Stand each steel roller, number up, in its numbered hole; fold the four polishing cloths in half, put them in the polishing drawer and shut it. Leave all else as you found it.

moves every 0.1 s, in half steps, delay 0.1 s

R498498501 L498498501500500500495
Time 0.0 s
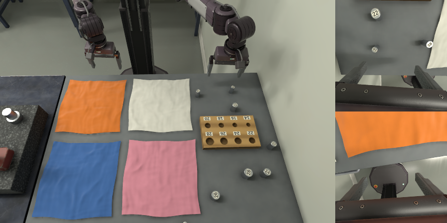C561 R435676408500600500400500505110e395619490 L559660384500600500400500505110e519617464

R495494504 L500498500
R491486507 L506500498500500500485
R483476511 L512502496
R478468514 L517504492500500500488
R475460517 L520506490
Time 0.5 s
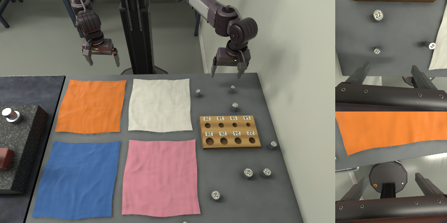C561 R432672409500600500400500505110e395619492 L561661382500600500400500505088e519617463

R471454518 L523506487499500498488
R468452517 L525506486
R469454519 L525508486
R478466514 L518504491
R488486507e512500506 L508500497
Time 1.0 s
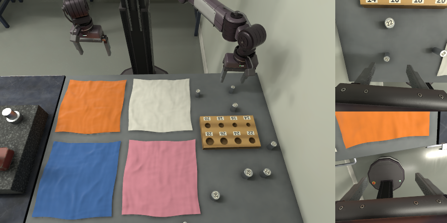C561 R425660414500600500400500505110e394618498 L568664378500600500400500506071e523615457

Re520500502
R495494504 L500500500500500500490
R487478510e516498508 L509502495
R481472512e523498513 L515502493
R489482509e523500507
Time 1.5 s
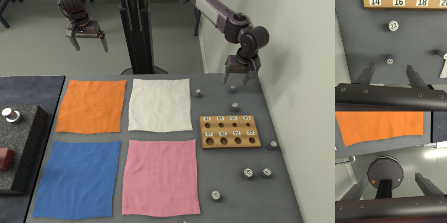C561 R422656415500600500400500505110e397617500 L570664377500600500400500506071e524614455

Re521500501 L501498502
R497498502e519500498 L498498501500500500495
R491492505e516500500 L502500499
R488486507 L506500498
R492488506 L504498499
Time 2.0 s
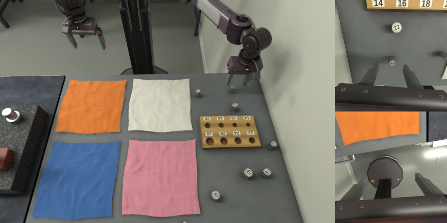C561 R421653416500600500400500505110e402617502 L572665376500600500400500505056e525613454

L500498500
hold
hold
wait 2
L497498505
R498498504 L497496505
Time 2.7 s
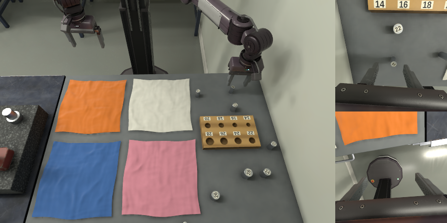C561 R420652416500600500400500505110e403617502 L572665376500600500400500505056e526613453

hold
R497500502
R497500502
hold
L497502502499500498494
L494508502
L491514502500500500485
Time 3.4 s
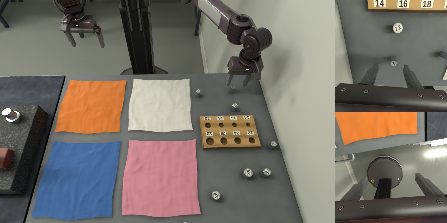C561 R420652417500600500400500505110e403617503 L572665376500600500400500506056e525613454

L491520502
L494522502500500500486
L496524501
L497522502497500500497
L497518502
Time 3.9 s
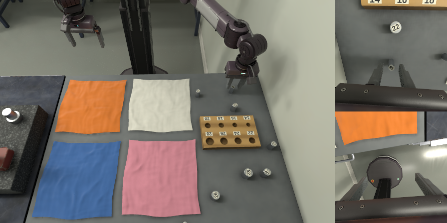C561 R420652417500600500400500505110e403617503 L571671376500600500400500506035e525613454

L498510504500500500500
L498502501
hold
hold
hold
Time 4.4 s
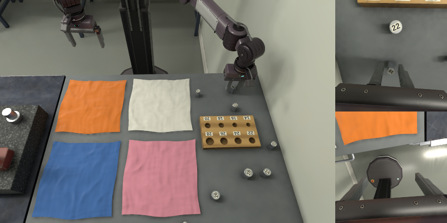C561 R420652417500600500400500505110e403617503 L571674376500600500400500506032e524613454

L498498504500500500475
hold
hold
hold
hold
hold
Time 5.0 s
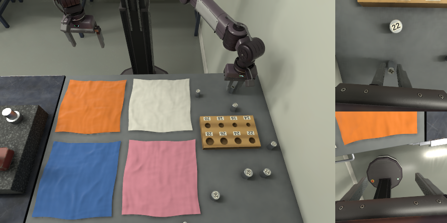C561 R420652417500600500400500505110e403617503 L571674376500600500400500506018e524613454

hold
hold
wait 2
L498484501
L498470501
L498456501
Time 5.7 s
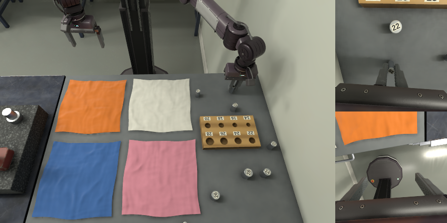C561 R420652417500600500400500505110e403617503 L571672376500600500400500506014e524613454

L498446497
L496448478
L494458457
L492476441
L491492433
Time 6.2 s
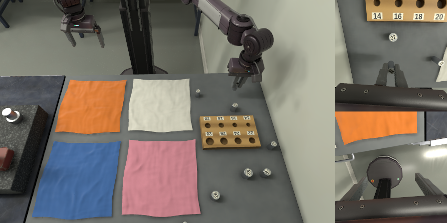C561 R420652417500600500400500505110e403617503 L570661371500600500400500506014e526611450

L491498436
L491496443499500498500
L492496458
L493496472
L497496487
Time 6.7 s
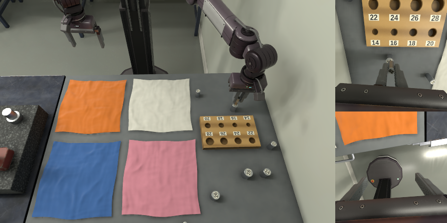C561 R420652416500600500400500505110e403617503 L568661354500600500400500506014e529603436

hold
hold
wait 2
L495498504 B501500500
L495498507 B502501500
L495496509 B504502500
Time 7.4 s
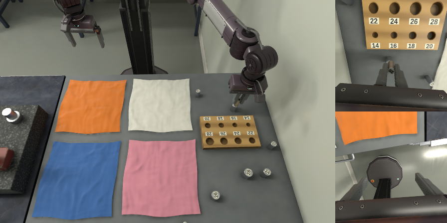C561 R420652417500600500400500505110e403617503 L568661352500600500400500506014e530601435

L495498514 B505503500
L494498518 B507503500
L491498517 B508503500
L489498521 B509504500
L487496523 B510505500
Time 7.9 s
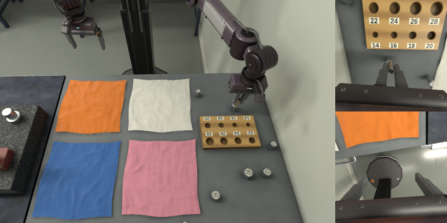C561 R421652413500600500400500505110e404617499 L568661352500600500400500505014e530604435

L490496526 B511505500
L489498529 B512506500
L487498528 B513506500
L485498530 B514506500
L488498530 B514506500
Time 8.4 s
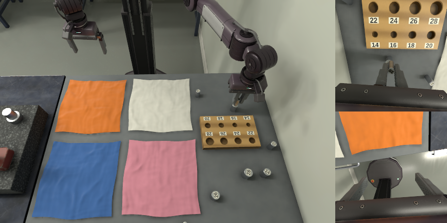C561 R424652407500600500400500505110e407617493 L568660352500600500400500506014e530609435

L486498531 B514507500
L485498532 B514507500
L486498534 B515507500
L487498533 B515507500
L485498530 B514507500
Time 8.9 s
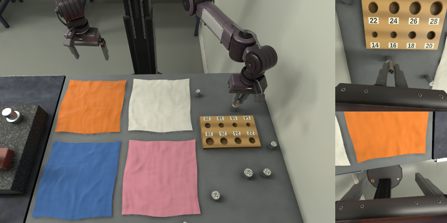C561 R427652399500600500400500505110e410617485 L568660352500600500400500506014e530613435

L487498528 B513506500
L488496530 B513506500
L487496528 B512506500
L487498525 B512505500
L491498525 B511504500
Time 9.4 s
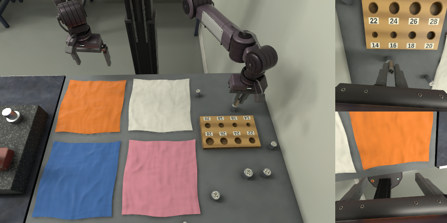C561 R430652391500600500400500505110e413617477 L568660352500600500400500506014e530616434

L490498520 B509504500
L491498517 B508504500
L492496516 B507504500
L494498515 B506503500
L496498511 B504502500
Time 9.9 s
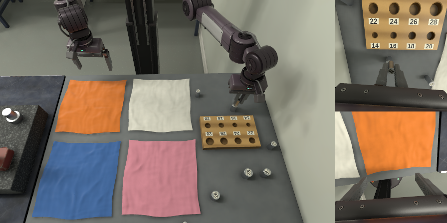C561 R432652386500600500400500505110e415617472 L568660352500600500400500506014e530617434

B502501500
L497498505
hold
hold
hold
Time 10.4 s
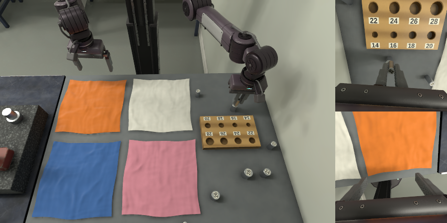C561 R433652384500600500400500505110e416617471 L568661352500600500400500506014e530618434

hold
L498498494
L497498487
L497498480
L496496472
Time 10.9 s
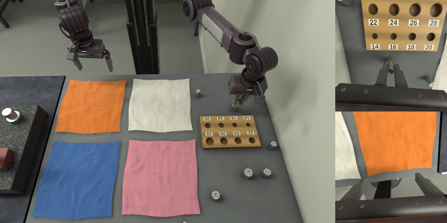C561 R433652384500600500400500505110e416617470 L568661351500600500400500506014e531617433

L496496465
L495498461
L498500461
L499500463
L495504468
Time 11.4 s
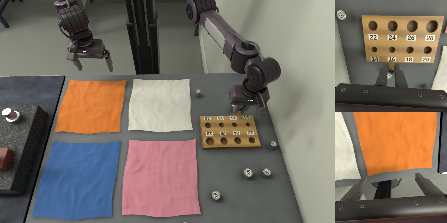C561 R433652384500600500400500505110e416617471 L567661342500600500400500506014e533615424

L496512475
L497514487
L496512495
L497506500
hold
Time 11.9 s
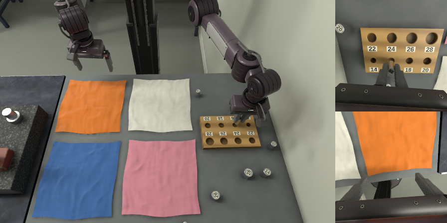C561 R433652384500600500400500505110e416617471 L567664334500600500400500505014e534613419

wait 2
L498498504
L498500504
L498502504
L498504504
L498504504501500502500
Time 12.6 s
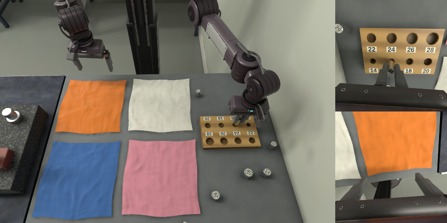C561 R433652385500600500400500505110e416617471 L567665334500600500400500506014e534613419

L500506503
L498506501
L497506502
L498508504
L498508504
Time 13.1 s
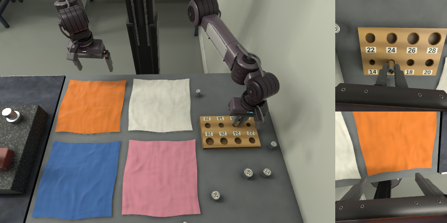C561 R433652384500600500400500505110e416617471 L567668334500600501400500506014e534613419

L498508501
L498508501
L498508501
L498508504
L498506504
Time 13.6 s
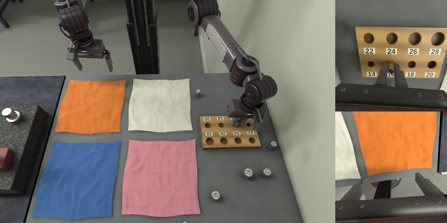C561 R433652384500600500400500505110e416617471 L567671334500600501400500506014e534613419

L497508502
L498508501
L498506501
L498510501
L498498501
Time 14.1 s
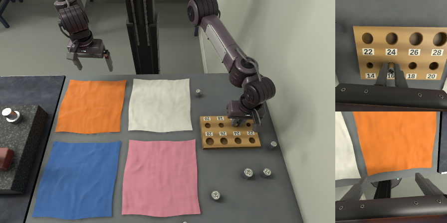C561 R433652385500600500400500505110e416617471 L567672334500600500400500506014e534612418

hold
hold
hold
hold
hold
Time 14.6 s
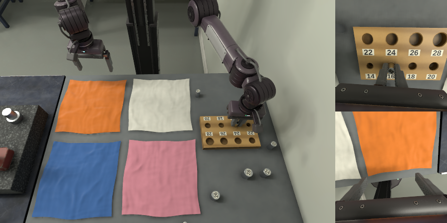C561 R433652384500600500400500505110e416617470 L567672334500600501400500506014e534613418

L498498504500500500521
hold
hold
hold
L498498501
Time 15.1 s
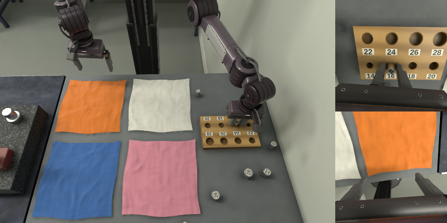C561 R433652384500600500400500505110e416617471 L567672334499600500400499506033e534613419

hold
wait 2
L500492503
L500484503
L497476502
L498470504499500498503
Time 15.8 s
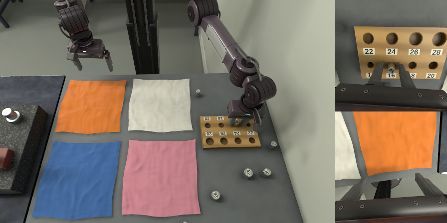C561 R433652384500600500400500505110e416617471 L567671334499600500400499506035e534613419

L499468511
L499468521499500498504
L503478536
L504490548
L502496552
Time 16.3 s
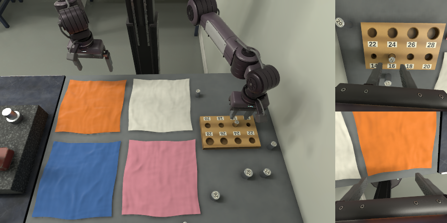C561 R433652384500600500400500505110e416617471 L568664339501600499400501506039e533614423

L504500553
L505504552
L503508546
L500522533
L500534516
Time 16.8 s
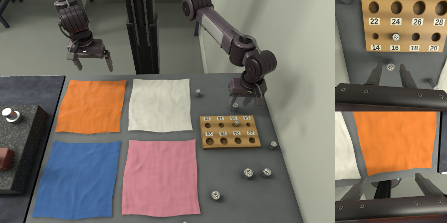C561 R433652385500600500400500505110e416617470 L569665352501600499400501506039e530618434

L499536506
L500528503
L498520501
L498512501
L497506502
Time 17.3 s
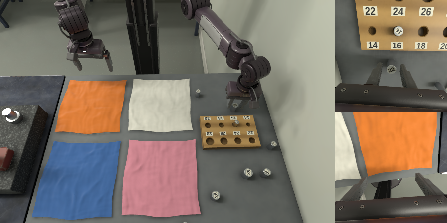C561 R433652384500600500400500505110e416617470 L569673354500600500400501506039e529618436

hold
hold
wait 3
L501496502
hold
hold
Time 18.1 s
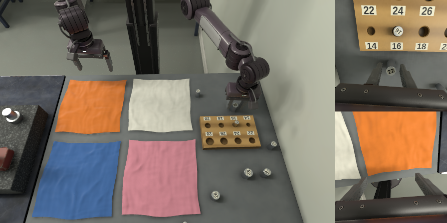C561 R433652385500600500400500505110e416617470 L569674354501600500400501506039e529618436

hold
L498498501500500500469
hold
hold
hold
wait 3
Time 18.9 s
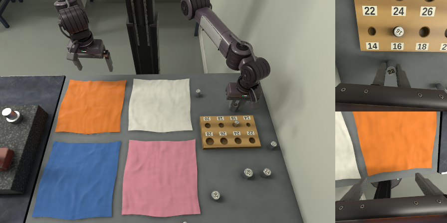C561 R433652385500600500400500505110e416617470 L570674354500600500400500506021e529618436

hold
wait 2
L497488502
L497476502
L497466502
L498456501
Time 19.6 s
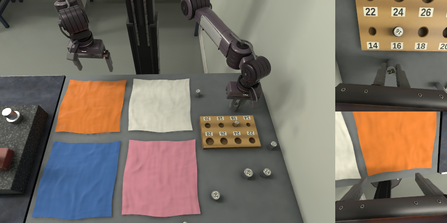C561 R433652384500600500400500505110e416617470 L569672354501600500400501506021e529618436

L502446496500500503500
L505444486
L510460464
L517478441
L520490431
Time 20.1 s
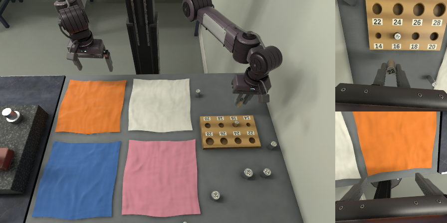C561 R433652385500600500400500505110e416617470 L571660350499600500400499506021e531617431

L520496428
L520496431
L520494431499500498500
L519496437
L517502444
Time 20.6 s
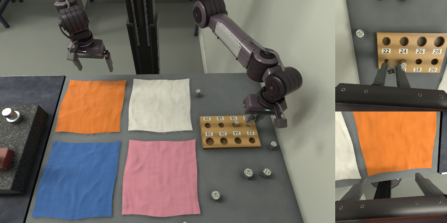C561 R433652384500600500400500505110e416617471 L577659330499600500400499506021e539608412

L511512456
L506520472
L503522488
L500518497
L497508502
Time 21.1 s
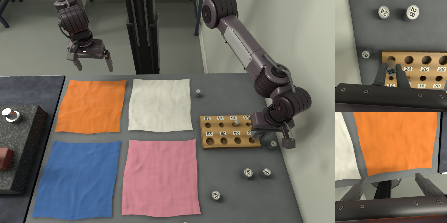C561 R433652384500600500400500505110e416617471 L580664318499600500400499506021e543600401

hold
hold
hold
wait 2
L498498504
L498500504
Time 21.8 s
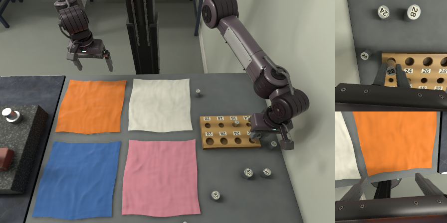C561 R433652384500600500400500505110e416617471 L580665318500600500400500506021e543600401

L497500502
L498502501
L498504501
L498504501
L497504502
